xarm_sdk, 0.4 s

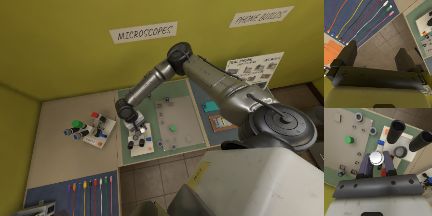R 365 -68 1000, -48 6 -88, 17 98 -2, 28. L 325 375 1142, 0 0 -100, 0 -100 0, 94. Base. Head -50 69. Camera 196 -43 1646, 23 -28 -93, -77 -64 0
right.set_servo_cartesian([364.7, -67.6, 1000.1, -178.5, -28.7, 169.3])
right.set_gripper_position(256)
left.set_servo_cartesian([324.8, 374.9, 1142.3, -180.0, 0.0, 0.0])
left.set_gripper_position(850)
base.move(0.0, 0.0, 0.0)
head.move(-50.0, 68.7)

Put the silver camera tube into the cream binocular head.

right.set_servo_cartesian([373.8, -12.0, 1007.9, -178.5, -41.7, 170.7])
right.set_gripper_position(0)
left.set_servo_cartesian([324.8, 375.0, 1142.4, -180.0, 0.0, 0.0])
head.move(-49.9, 68.7)
